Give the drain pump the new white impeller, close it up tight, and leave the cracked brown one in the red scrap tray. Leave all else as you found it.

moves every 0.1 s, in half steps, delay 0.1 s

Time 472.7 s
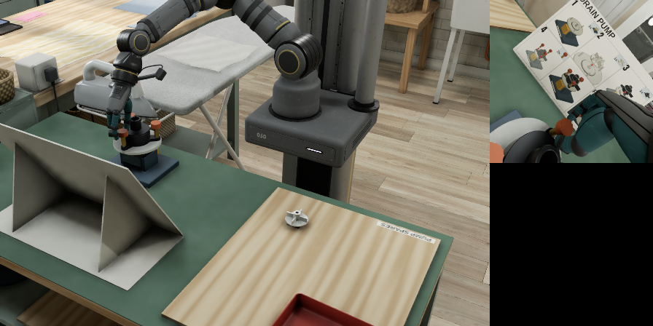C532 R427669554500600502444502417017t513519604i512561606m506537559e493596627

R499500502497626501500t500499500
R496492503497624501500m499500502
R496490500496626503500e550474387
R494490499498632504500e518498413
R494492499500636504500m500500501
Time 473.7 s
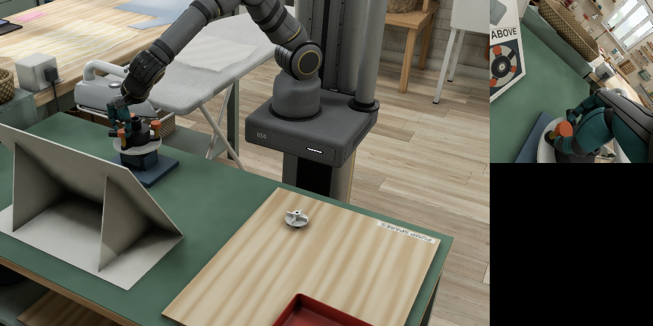C532 R427668554500600499433501574018t513518604i512560605m505537562e501589588

R501502498503638499500e431616440
R503502499501622498500
R504502500501600498500
R504502500501566498500
R503502499501536498500
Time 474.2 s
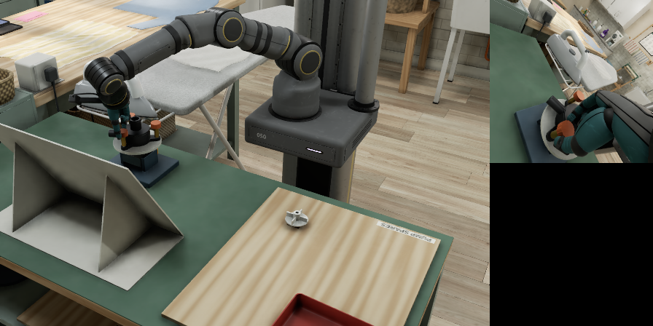C532 R427668554500600499519501598018t513518604i512560605m505537562e487614575

hold
hold
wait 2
Rt500505500i500496500
hold
Ri500496500
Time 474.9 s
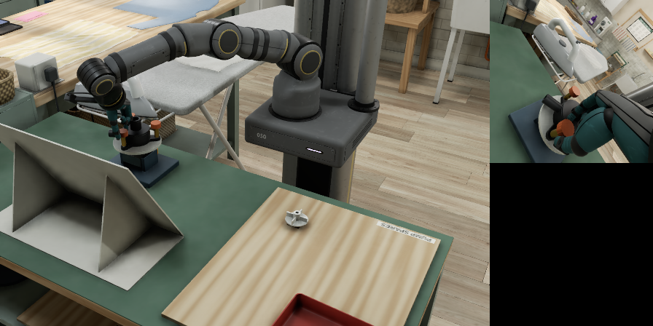C532 R427669554500600500525500597017t513519604i512560605m505537562e486617574

R500498500500498500500t499504500i500496500
Rt499499500i500496500
R500498500500494500500t500503499i501497499
R500500500500476500500t501508498i501492498m500500498
R500500500500452500500t502514496i502488496m500500497
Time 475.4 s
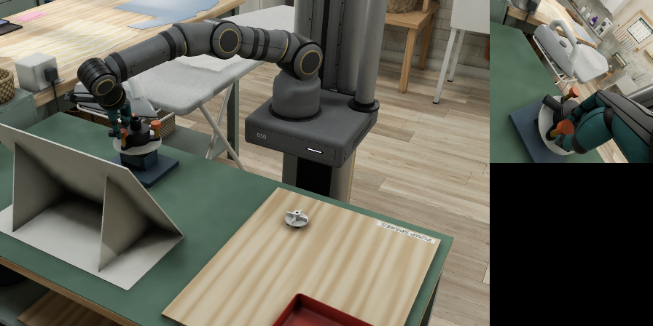C532 R427668554500600500523500597012t513522604i513556605m505537562e487615575

R500498500500418500500
R499498502499392502500t501513496i502487496m500500497
R499498502499374502500e559390557
R499498502500366500500i502488497m500500497
R499498502500366500500
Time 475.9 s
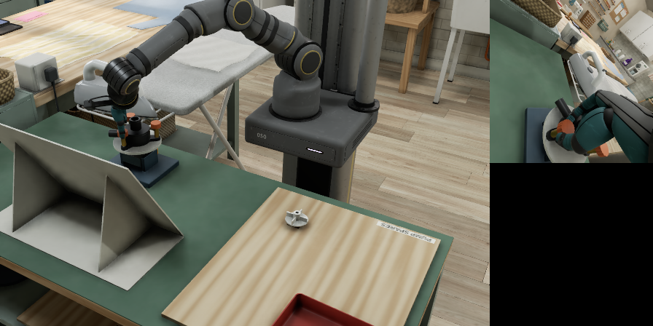C532 R427669554500600500466500594010t513523604i513555605m505537558e495599580

R499498502500366500500
R499498502500366500500m500500498
R499498502500366500500
R499500502500370500500
R499502502498374499500t499514496m500500498e499488580
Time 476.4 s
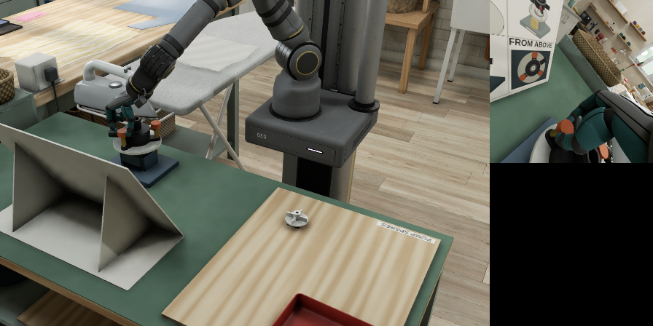C532 R428668553501600501402500522010t514523604i513555605m505537555e507584594

R497502501498378499500
R497504501498382499500
R496502500498380499500
R496498500496376498500
R495496502495370497500e396648636
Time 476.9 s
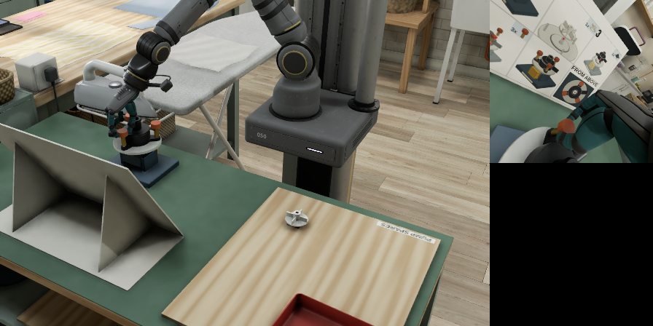C532 R428669553500600503429502430010t513524604i513556605m505537553e497591622

R495496502495366497500
R495498502495366497500
R496498500497366496500
R496498498499366497500
R498500499499364497500
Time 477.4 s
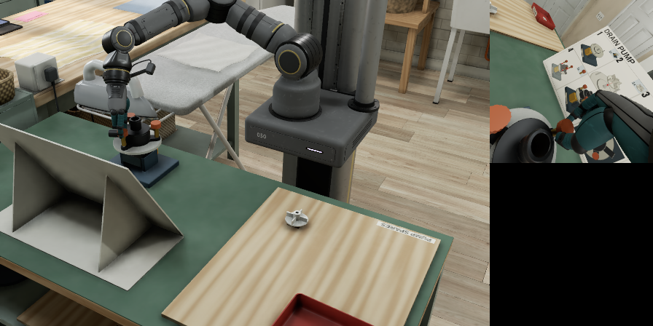C532 R427668554499600501518501402010t515524604i513556605m505537553e479618626

R498500499499376497500
R500500500500398496500t497512497i502487496m500501499
R500500500502430496500
hold
R502500501501486498500
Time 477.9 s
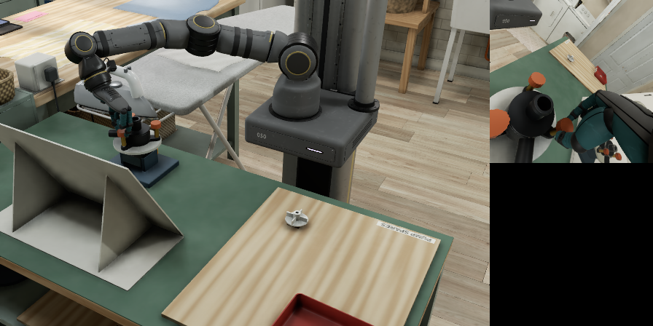C532 R427668553499600499581501442010t515525604i513556606m505538553e473628601

hold
hold
hold
Rt499506498i501493498
R500500500501506498500t500501500i500500501
R500500500501524498500t500499500i500501500
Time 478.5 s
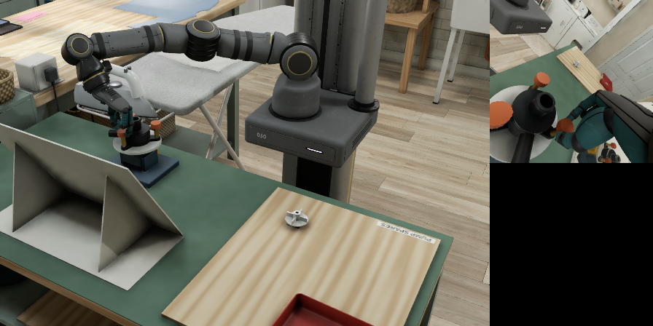C532 R427668554499600500583501445010t514524604i514556605m505538552e474628601

R500500500501550498500t500498500i500501500
R500500500499584497500t500498500i500502499e510474622
R499500502499610497500t500497500i500503500
R501498503498628499500t500498500
R502498501498634499500t500498500i500501500m500500502
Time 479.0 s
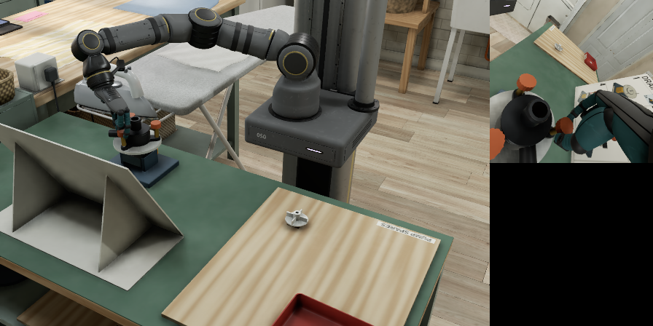C532 R427669553499600501555501416015t515521604i514560605m505538552e475623617

R504500502498636499500t499498500m500499505e571404579
R502500501496636498500i499499500
R502502501498636499500t498499500m500500505
R502504501498636499500m500500505
R500504500499630502500
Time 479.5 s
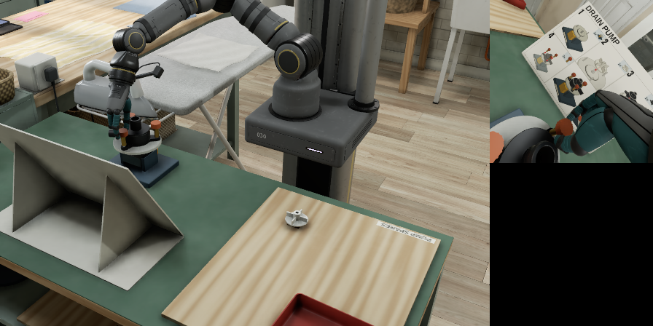C532 R427669554501600502452502412017t513519604i513560606m505537558e493595626

R497498501499626502500m500499503
R497492501498622504500m500500502
R496490498498622504500
R496488500497626505500t502499500e522498413
R494490499500632504500
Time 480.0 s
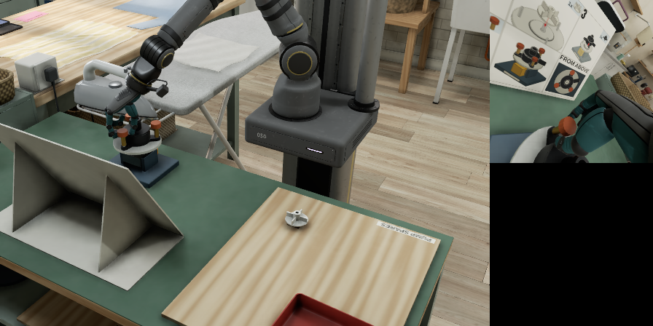C532 R428669554502600500401502484017t512519604i513560606m505537562e508583599

R495494502503636504500
R496496498504636502500
R499498497504636502500
R501498498504636502500t499500500
R501500498502636501500
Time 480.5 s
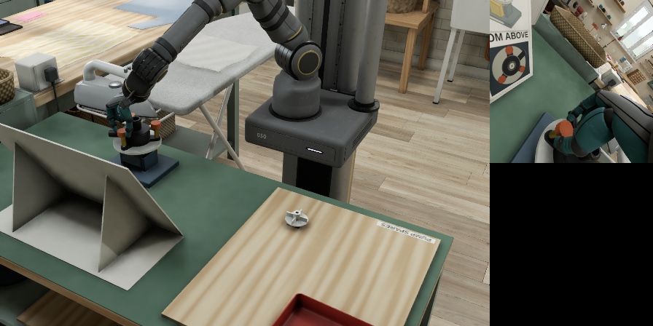C532 R427668554500600499431501573018t513518604i513560606m505537562e499592584

R503500499503636499500e431610440
R503500499503624499500
R503502499501602498500
R503502499501570498500
R503500499500538500500
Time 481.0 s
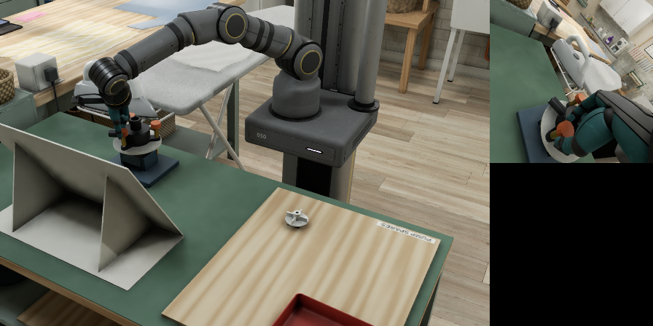C532 R427668554500600500514500599018t512518604i513560606m505537562e487614575

hold
hold
hold
Rt500502500i500495499
Rt500505500i500493499
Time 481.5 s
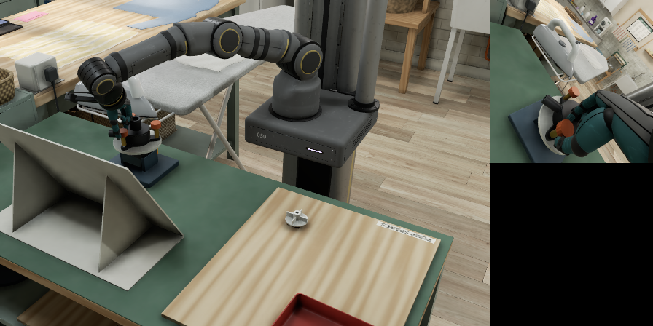C532 R427668554500600500525500597017t512518604i513559606m505537562e487616574

Ri500494500
R500500500500498500500t500504500i500500501
Rt500501500i500498500
R500500500500494500500t501506499i501492498m500500499
R500500500500476500500t501511497i502487496m500500497
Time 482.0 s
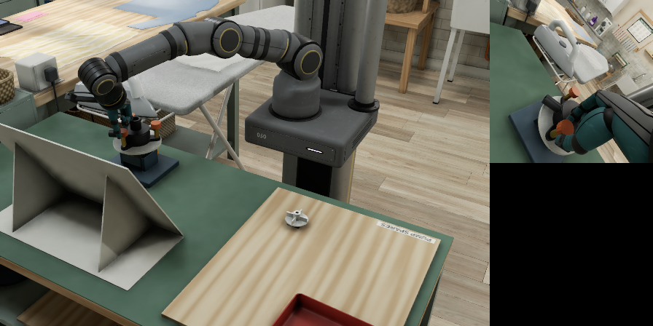C532 R427668554500600500523500597012t512522605i513556606m505537562e487616574

R500500500500452500500t501513496i502486495
R498498499500418500500t501514496i502485495m500500497
R498498499500392500500m500500497e551398541
R499498502500374500500
R499498502500366500500m500500497
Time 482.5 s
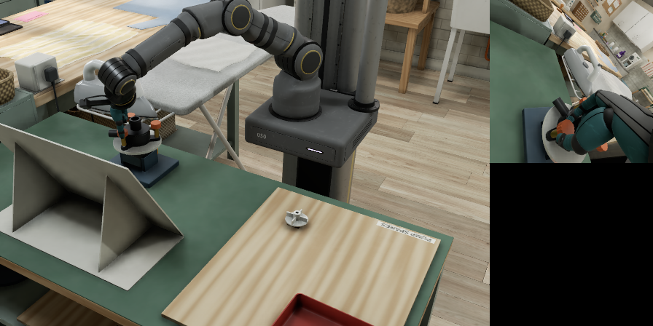C532 R427668554500600500475500597010t512523604i513554605m505537558e493603577

R499498502500366500500
R500498500500366500500
R499498502500366500500i502487496m500500498
R499500502500366500500
R499500502500372500500e521472572
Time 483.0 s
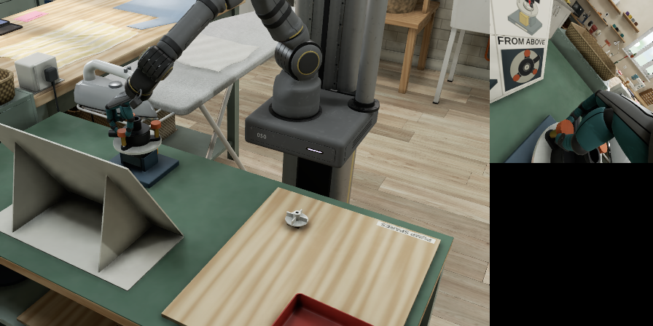C532 R427668554500600500402500522011t514522604i513554605m506537555e507584594

R500502500498378499500m500501498
R499502502498382499500
R499504502498384499500
R497502501498382499500
R497500501496376498500t499512497e402608657
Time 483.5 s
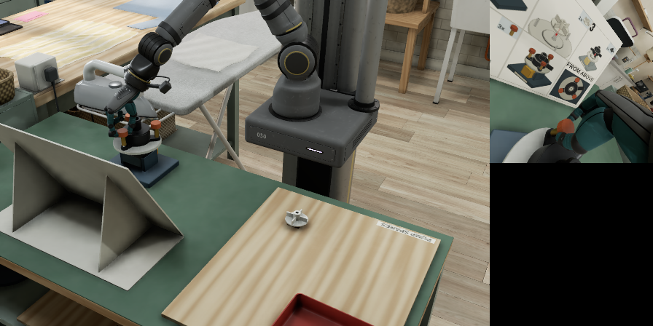C532 R428669553500600502421501438010t514524604i512555605m506538553e501586614

R496498500496370498500
R495496502495366497500
R495498502496366498500
R496500503497366496500
R497500501497366496500
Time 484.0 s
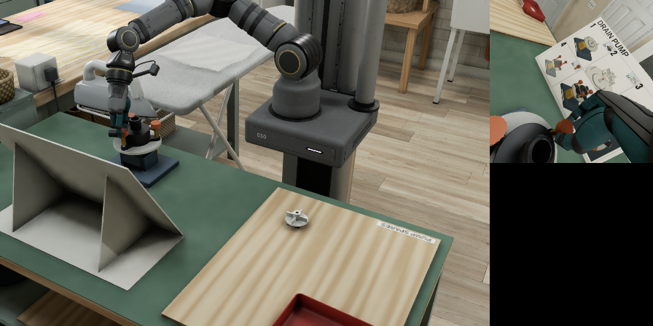C532 R427668553498600501507501400011t515523604i513555605m506538553e482613630

R497500501500366496500
R497500501500376496500t497513496i503485495
R499498502502396496500
R500496500502426496500t496511497
R502494501501458498500
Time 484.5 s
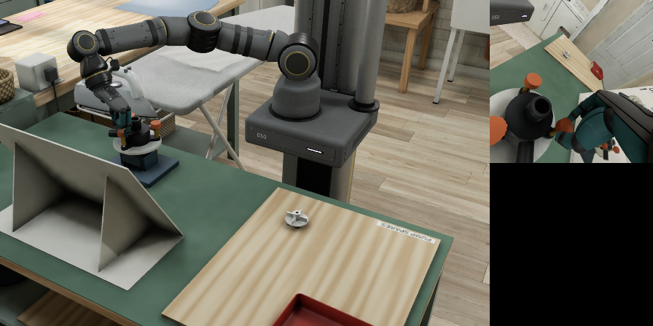C532 R427668553499600499579501438010t513524604i514555606m506538553e474626604

hold
R503498504t501512496
hold
R500498500
Rt503513497
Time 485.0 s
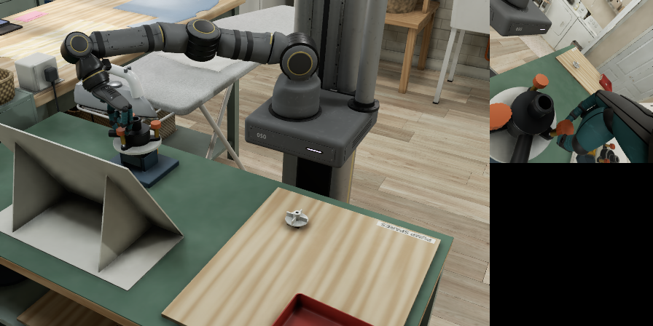C532 R427667554499600500583500445011t511523604i514554605m506538553e474627600

hold
R500500500
R500496500
R500484500
R503476493500506500500
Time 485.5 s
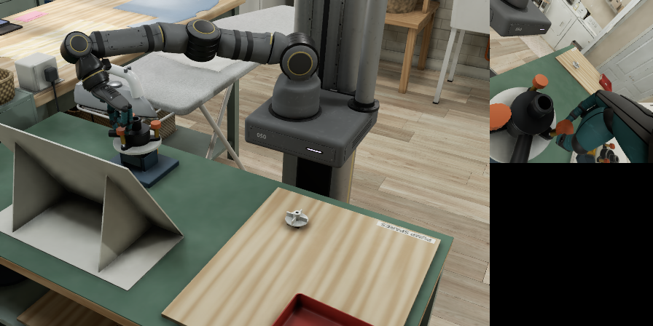C532 R427667554500600500583500445011t512522604i514554605m506538553e474627599

R515472478500518500500
R529486454500538500500e501474567
R549514426500560500500
R565546407500576500500t503514496i501486496
R574568398498586499500
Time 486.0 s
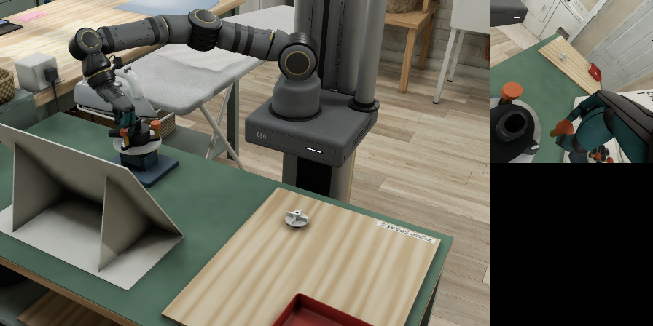C532 R434666543499600501563501423011t512522604i514554605m506538553e475622611

R573582400498588499500
R567590403496590498500
R558590417497588501500
R544582437497586501500
R531566459497572501500
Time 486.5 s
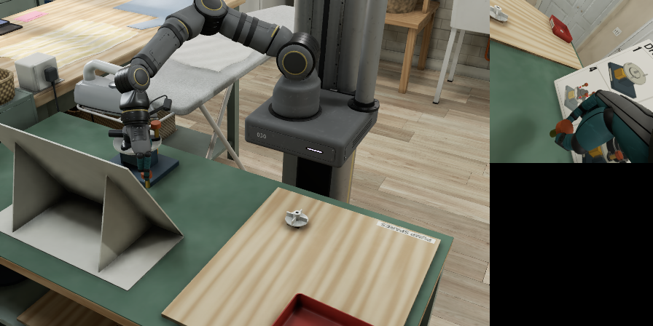C532 R447684524500600502504502400011t513523604i513554605m506538553e478612614

R515548478496550500500
R507534490497528501500
R502524496
R501514498
R500508500500502500500
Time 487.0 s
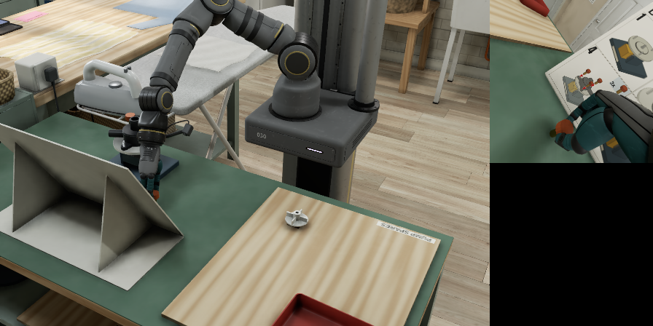C532 R449692521500600500481500402011t513523604i513554605m506538553e481607609

hold
hold
hold
Rt500507499i501492498
R500502500t500501500i500499500
Rt500499500i500501500
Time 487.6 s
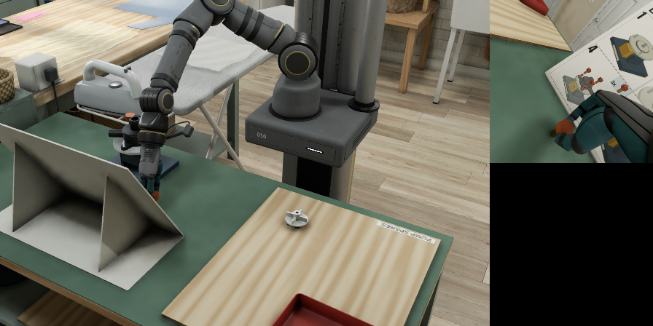C532 R449692521500600500481500402012t513522605i513555606m506538553e481606608

Rt500499500i500502500
R498500499t500498500i500502500
Rt500497500i500502500
Rt500494500i500506500m500499503
Rt500496500m500500505
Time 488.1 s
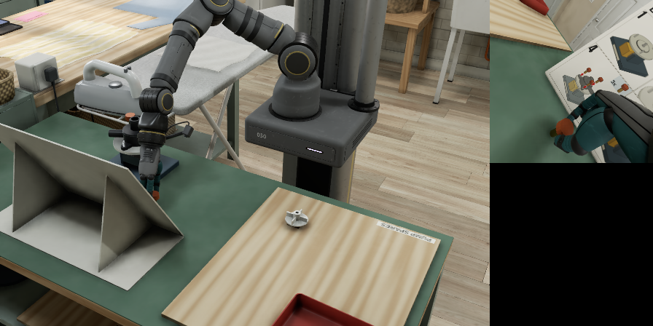C532 R449692521500600500481500402017t513518605i512559606m506538553e481607608

Rt500498500i500503500m500500505
R500500500m500500505
R500494500m500500504
R500480500m500499504
R500464500500506500500e512482508
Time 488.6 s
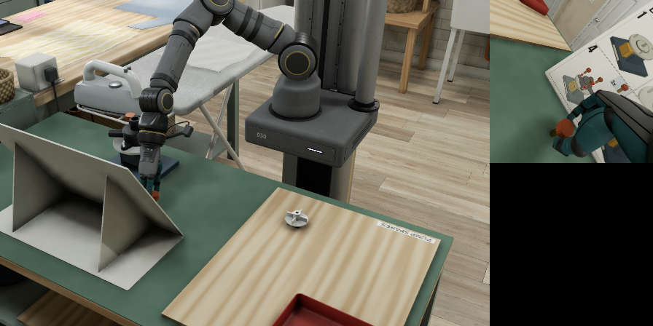C532 R449691521500600500481500402021t513516605i512562606m506537561e481606609

R499452502500514500500
R498442504500530500500
R495432506500548500500
R495424511502570501500
R490420515502588501500
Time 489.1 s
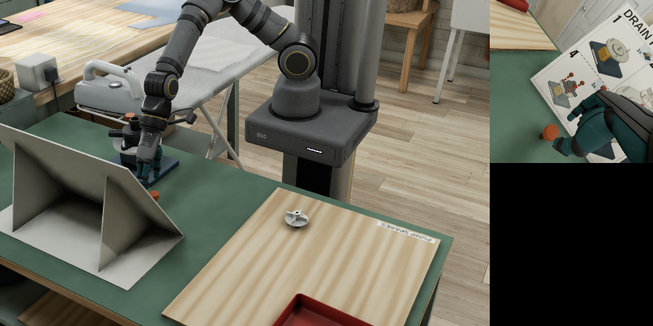C532 R448679522501600500457501410020t513516605i512562606m506536562e492593605

R485416522500602500500
R480416528499610502500
R474418536499614502500
R470424543499616502500
R466434552501616503500e525496481
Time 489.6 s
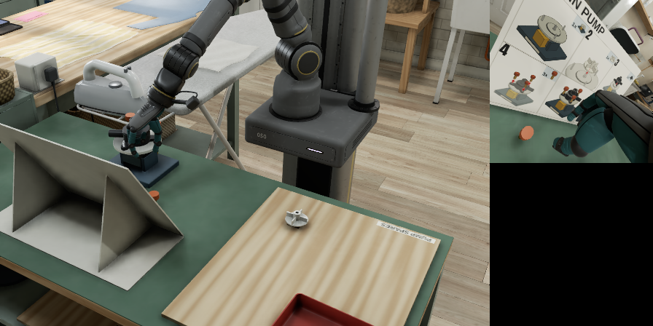C532 R445663528501600499406501467020t513516605i512562606m506536562e515581592

R464444560501614503500
R463456567504614502500
R463464571502614501500
R464474574503616499500
R467482577503616499500
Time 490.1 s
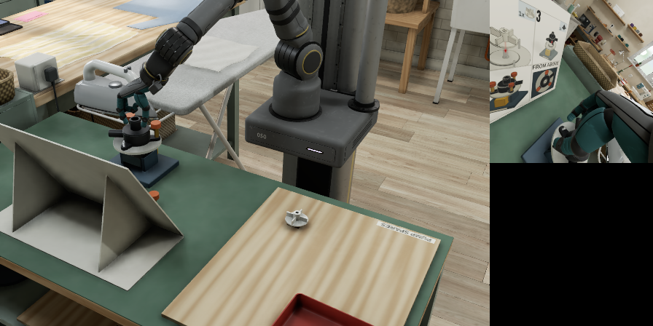C532 R438653541500600498408500540020t513516605i512562606m506536562e514582589

R470490581504614497500
R473498583504614497500
R475506583503614499500
R478512583503614499500
R479518581503612499500
